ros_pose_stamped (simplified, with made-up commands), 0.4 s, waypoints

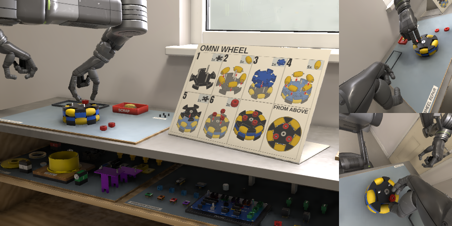R 480 -79 88, 0 0 -100, -50 87 0, 31, tips 14 24 124, 24 70 126, 7 69 125, -10 40 64, -22 40 57. L 423 153 135, -1 0 -100, -87 49 1, 14, tips 17 -27 106, 17 -67 108, 6 -44 74, -10 -40 66, -21 -39 60. Base. Camera -662 -1024 361, 86 47 -22, 48 -88 -1
right_pose: {position: {x: 0.4805, y: -0.0791, z: 0.0878}, orientation: {x: -0.258, y: 0.966, z: -0.001, w: 0.001}}
right_gripper: {position: 0.0305}
right_thumb: {thumb_x: 0.0145, thumb_y: 0.0241, thumb_z: 0.1240}
right_index: {index_x: 0.0238, index_y: 0.0699, index_z: 0.1256}
right_middle: {middle_x: 0.0065, middle_y: 0.0693, middle_z: 0.1252}
right_ring: {ring_x: -0.0097, ring_y: 0.0404, ring_z: 0.0638}
right_little: {little_x: -0.0219, little_y: 0.0397, little_z: 0.0566}
left_pose: {position: {x: 0.4231, y: 0.1533, z: 0.1353}, orientation: {x: 0.503, y: -0.864, z: -0.002, w: 0.002}}
left_gripper: {position: 0.0137}
left_thumb: {thumb_x: 0.0174, thumb_y: -0.0266, thumb_z: 0.1064}
left_index: {index_x: 0.0171, index_y: -0.0672, index_z: 0.1082}
left_middle: {middle_x: 0.0064, middle_y: -0.0435, middle_z: 0.0737}
left_ring: {ring_x: -0.0099, ring_y: -0.0403, ring_z: 0.0658}
left_little: {little_x: -0.0215, little_y: -0.0388, little_z: 0.0596}
base: {forward: 0.0000, left: 0.0000, turn_left: 0.000}

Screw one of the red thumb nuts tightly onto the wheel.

right_pose: {position: {x: 0.4809, y: -0.0775, z: 0.0880}, orientation: {x: -0.655, y: 0.756, z: 0.000, w: 0.001}}
right_thumb: {thumb_x: 0.0146, thumb_y: 0.0239, thumb_z: 0.1240}
right_index: {index_x: 0.0238, index_y: 0.0700, index_z: 0.1256}
right_middle: {middle_x: 0.0066, middle_y: 0.0692, middle_z: 0.1253}
right_ring: {ring_x: -0.0097, ring_y: 0.0399, ring_z: 0.0651}
right_little: {little_x: -0.0216, little_y: 0.0397, little_z: 0.0591}
left_pose: {position: {x: 0.4230, y: 0.1540, z: 0.1353}, orientation: {x: 0.503, y: -0.864, z: -0.001, w: 0.002}}
left_gripper: {position: 0.0135}
left_thumb: {thumb_x: 0.0173, thumb_y: -0.0267, thumb_z: 0.1063}
left_index: {index_x: 0.0170, index_y: -0.0671, index_z: 0.1081}
left_middle: {middle_x: 0.0064, middle_y: -0.0436, middle_z: 0.0738}
left_ring: {ring_x: -0.0099, ring_y: -0.0404, ring_z: 0.0659}
left_little: {little_x: -0.0212, little_y: -0.0387, little_z: 0.0596}
base: {forward: 0.0000, left: -0.0001, turn_left: 0.000}
